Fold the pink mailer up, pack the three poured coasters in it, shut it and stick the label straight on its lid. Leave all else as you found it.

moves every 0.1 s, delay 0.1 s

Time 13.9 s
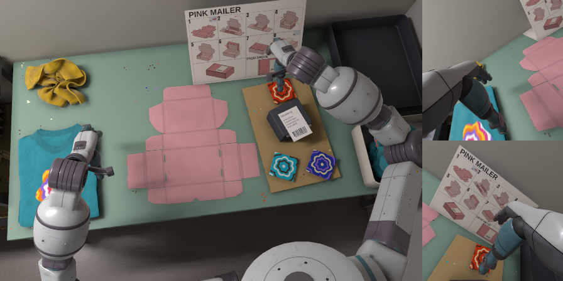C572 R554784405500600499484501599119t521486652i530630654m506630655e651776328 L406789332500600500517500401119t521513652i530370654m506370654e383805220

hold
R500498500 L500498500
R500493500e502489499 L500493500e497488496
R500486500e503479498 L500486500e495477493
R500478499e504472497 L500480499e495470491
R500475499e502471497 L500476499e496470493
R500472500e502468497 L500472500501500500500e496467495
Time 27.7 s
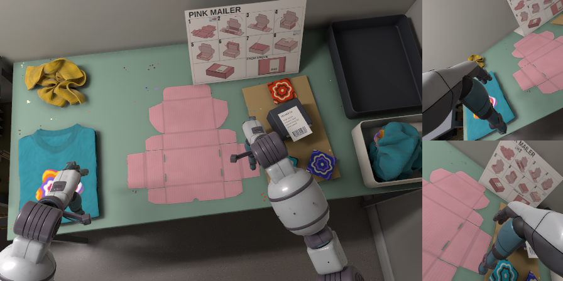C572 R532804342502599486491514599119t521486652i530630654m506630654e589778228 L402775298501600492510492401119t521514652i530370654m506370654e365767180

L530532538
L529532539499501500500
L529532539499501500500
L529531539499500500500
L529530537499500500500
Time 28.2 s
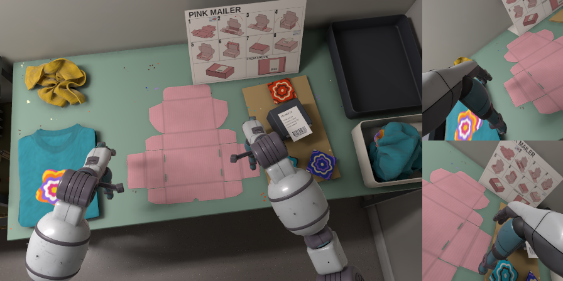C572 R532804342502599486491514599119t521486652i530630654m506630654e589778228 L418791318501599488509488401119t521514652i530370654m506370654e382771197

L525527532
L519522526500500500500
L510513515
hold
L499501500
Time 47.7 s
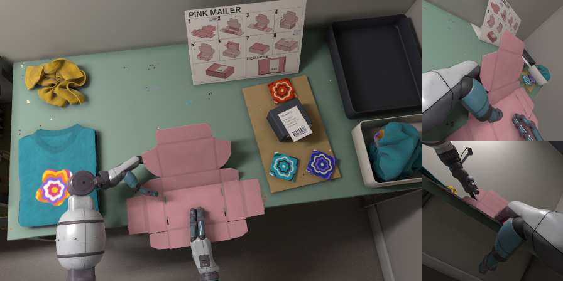C572 R486841277490565575491424564119t521487652i530630654m506630654e597818168 L451815314585539464472476407070t521487653i530396655m506397655e406791197

hold
L501500500
R501508499 L503496495
R501510499 L505491490500499500500
L505488486
L505488484i500500499
Ri499491503 L504489483501500500500
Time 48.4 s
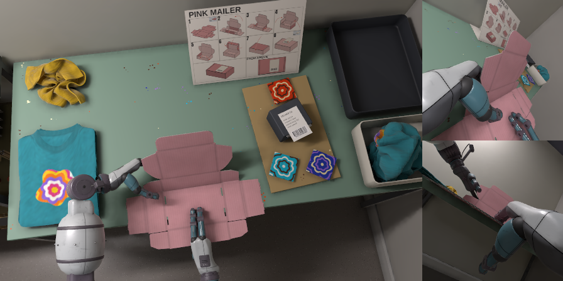C572 R486841277490565576491424564119t521487652i530630653m506631654e597818168 L453812311585540465473476407070t521487653i529397655m506397655e404794192

L504492482502500500500
Rm500488502 L504495480503499500500i501501500
Ri500490503 L504498479504499500500
L503502479506499500500
Ri500489503 L504505480507499500500i501502501
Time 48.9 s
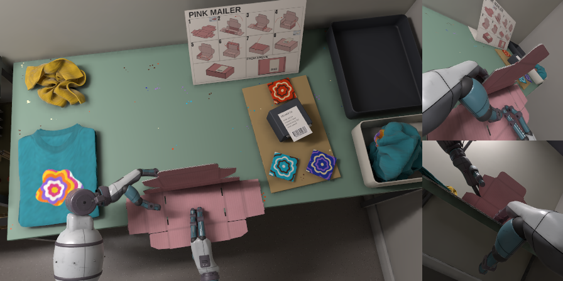C572 R485841277490565576491424564119t521487652i530631653m506632654e597818168 L454808301585542469475480405071t521487653i530396654m506395655e400800181

Rm500487502 L504509480507499500500m499502500
L504510481507499501500m500503500
L504514483507499501500m500504500
L504517484507499501500i499499500m500505500
Rm500487502 L504519486507498501500
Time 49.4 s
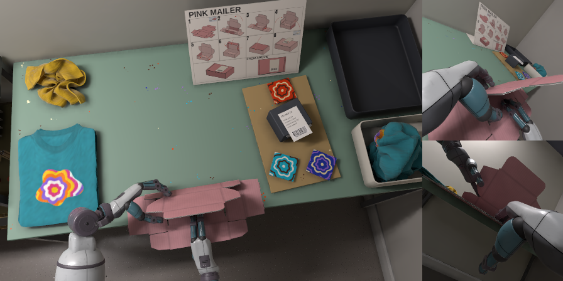C572 R486841276490564576491424564119t521486652i530630653m506631654e597818167 L456811291585548477478493403071t521487653i530398655m506394655e400807167

Ri500489503 L503519488506498501500
L503515492503499501500
L503512496m497505500
Lm497508500
hold
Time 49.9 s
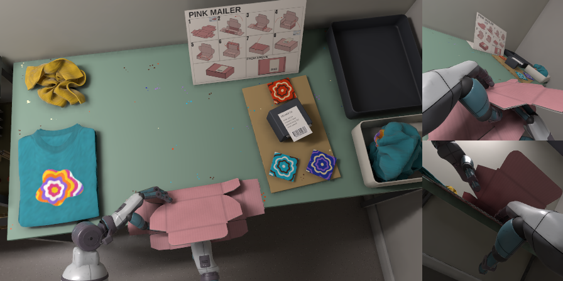C572 R486841276490565576491424564119t521486652i530630653m506631654e597818168 L456816287585551486482504402072t521487653i530397655m508393654e401812158

Lm496509500
Lm496509500
Lm496510500
Ri500488503 Lm496511500
Ri499487503 L502510499m495511500
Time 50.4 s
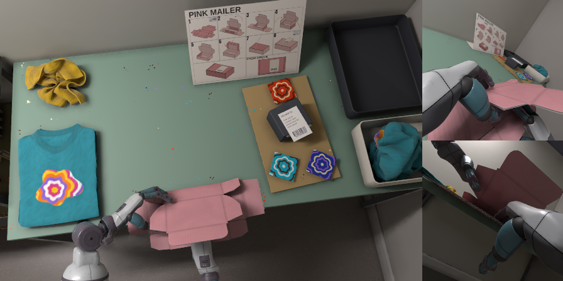C572 R486841276490565576491424564119t521486652i530630653m506631654e597818168 L457816287585551487482504402072t521487653i530397655m508394654e402812158

Ri499486503
Ri499485503m500487501 Lm495512500
Ri499483504 Lm496512499
Ri499481505 Lm496512499
Rm500487502 Lm496512499
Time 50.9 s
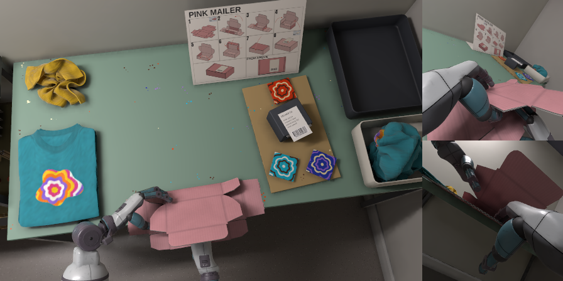C572 R486841277490565576491424564119t521486652i530629653m506630654e597818168 L457816287585551487482505402071t521487653i530397655m506395655e402812158

Ri500484504m500488502 Lm496513499
hold
hold
Ri499484503
Lm497514499
Rm499489501 Lm497514498
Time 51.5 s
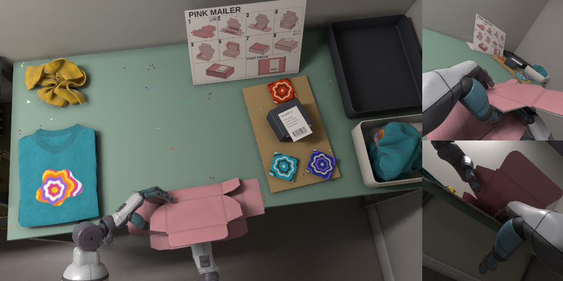C572 R486841277490564576491423564119t521487652i530628654m506629655e597818168 L457816287585551487482505402071t521487653i530397655m506395655e402812158

Ri499484504
Ri499483504 Lm497515498
Ri499484503
Ri500484503
Rm500490501 Lm497515498
Ri500482504
hold
Lm497516498
Ri499483504
Rm500491501
Ri499484503
hold
Lm497517498
Ri499484504
Rm499491502 Lt500500499
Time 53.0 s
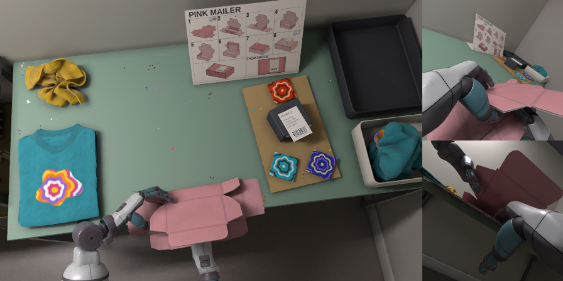C572 R486841277490565576491424564119t521487652i530629653m506630654e597818168 L457816288585551487482505402071t521487653i530397655m506396655e402812158

Lm498517497
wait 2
Rm500491501 Lt500500501
Ri500484504
Lm498517497
hold
Lm498518497
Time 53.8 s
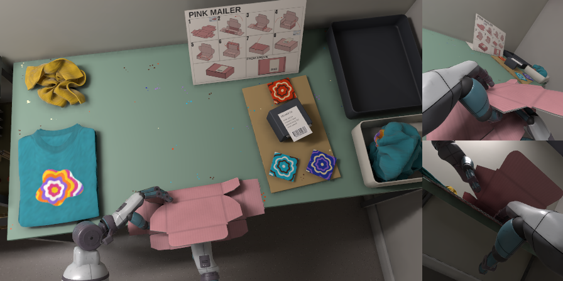C572 R486841276490564576491424564119t521487652i530629654m506630655e597818168 L457816288585551487482505402071t521488653i530397655m506396654e402812158

hold
Rm500492501
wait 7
Lt500499499m498519497
Rt503512502i499476505
Rt504523504
Rt503525504
Rt503525502 Lt500500501
Rt503525500
Rt503523499
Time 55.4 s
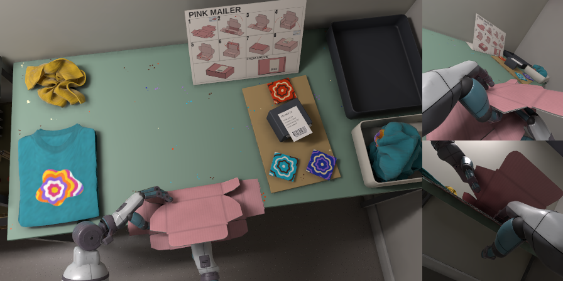C572 R486841277490564576491423564089t526518656i530627654m506629655e597818168 L457816288585551487482505402070t521487653i530397655m506396654e402812158

Rt502517498
hold
hold
Rt500503499
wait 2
L500501505490502500500t500500499i500501500m498512499
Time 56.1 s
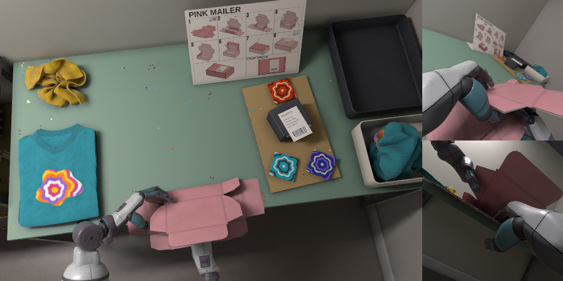C572 R486841277490564576492423564067t528541654i530627654m506629655e597818168 L457816288585551487482505402071t521488653i530397655m506396654e402812158

L499491513486503499500i500504500m500503500
L497485523483503499500m501500500
L494484530484504498500t500500501i500504500m501497500
L489488534486504498500t500493501m500503500
R501511500494500499500 L485496532489503499500t500491500i500503499
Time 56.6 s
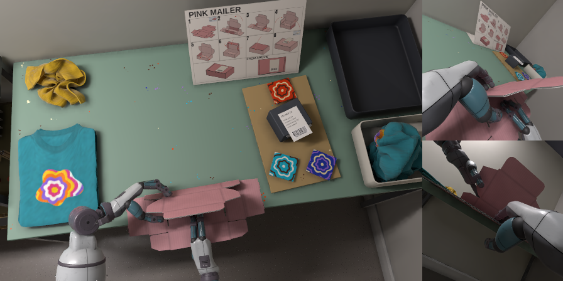C572 R485841276490564576492423563066t528541654i530627655m506629655e597818167 L456810295586544474477488403068t521488653i529401655m506397655e400805172

R501506499488501498500e501498505 L478503524494502499500m500505499
R501502498482501497500e502496510 L473508516499502499500t500493499i500504499m500505499
R501499498477501497500 L470511512501501500500t500501500i500500501m500501500
R502498498476500496500 L470511512502501500500i500499501
R502498499475500496500t500502499 L472513514505501501500
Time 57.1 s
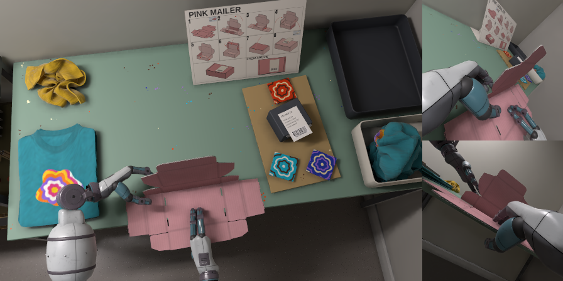C572 R485838275491575565491434575065t528541654i530625655m506627655e597817170 L444810305585539466472480406053t521478653i529405654m506404654e400795187

R501497500475500496500e493493526 L475514516509502503500
R501497501474501496500 L481515519514502505500
R501497502474501496500 L486514522517502506500
R500497502473500496500i499483504e484491531 L490515522518501506500
R500497503473500496500i499484503 L493514522518501506500
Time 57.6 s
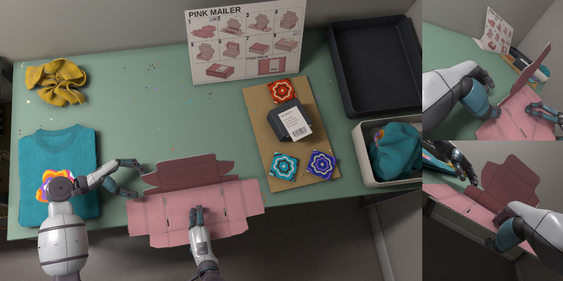C572 R486832274495593537489463592062t528541653i530622656m506626655e594814181 L433817314582549472470496405057t521481653i529404655m506403654e400789195

R500497503473500496500 L500514520517501506500
R500498503473501497500 L507512518515501506500
R500498504473501497500e475489531 L515509511510500504500
R500498504473500496500 L521506505
R500498505472500496500 L524504501
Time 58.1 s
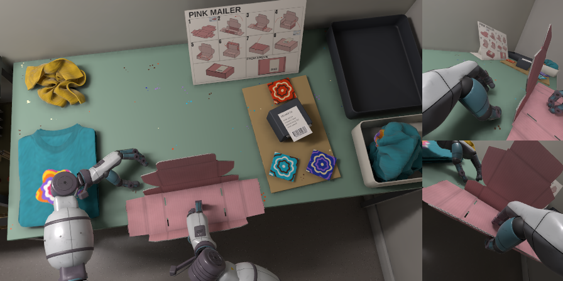C572 R485826275499600503489497599058t528541653i529616657m506624654e585810195 L434822323577563486467519407057t521481653i529404655m506403654e405788199

R500498506472500497500i500495501 L523503501
R499499506473500497500i500501500m499497502 L522503501
R499500506475500497500i500499500m499496502 L521504501
R500503503482500498500i500498500m500497502 L514503502
L506502501
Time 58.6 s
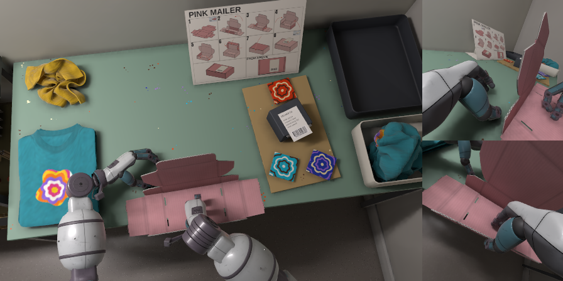C572 R485820278504595469490532594057t528539653i529609659m506625654e573803209 L446824323576563486467519407057t521481653i529404655m506403654e409792197

hold
hold
R501508497493500500500
hold
L499502501
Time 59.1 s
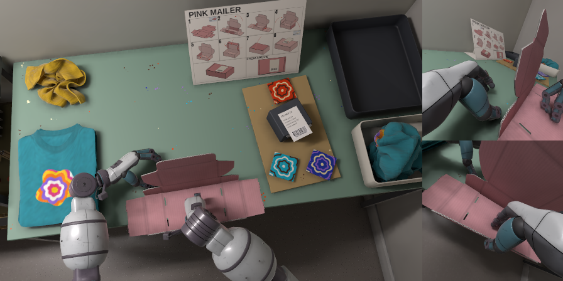C572 R485820278505593465490536593056t528539654i529606659m506625654e571802210 L447824323576563486468519407057t521481653i529404655m506403654e410793197

L499503501
hold
hold
hold
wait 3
L495501493500494500500
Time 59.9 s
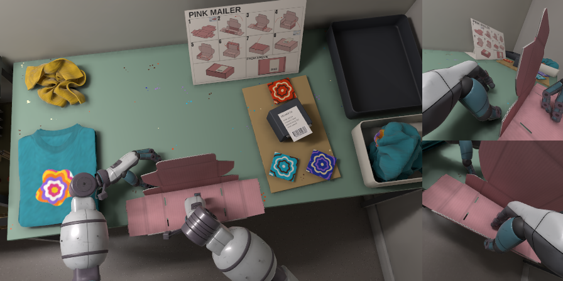C572 R485820278505593465490536593056t528539654i529606659m506625654e571802210 L447824324576563486467519407057t521481653i529404655m506403654e410793197

L489501484500487500500e485526458
L487502477500484500500
L490500476500485499500
L496500477500489499500
L502501477500492500500
